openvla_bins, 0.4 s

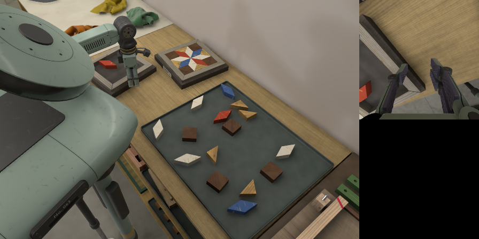R -203 -181 1206, 0 65 76, 19 75 -63, 51. Base. Camera 882, -1 -65 -76

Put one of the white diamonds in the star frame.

176 176 86 128 119 116 108 128 128 128
